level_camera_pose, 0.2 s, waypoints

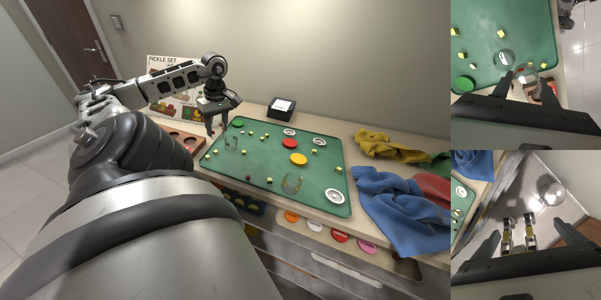R 367 122 -69, 0 100 0, 46 0 -89, 110. L -30 323 471, 1 100 0, -83 1 -56, 52. Base. Head 63 42. Camera 438, 0 67 75, 100 0 0
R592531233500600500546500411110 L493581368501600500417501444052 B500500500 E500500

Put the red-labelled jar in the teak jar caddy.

L477583374500600500419500441044 E499500
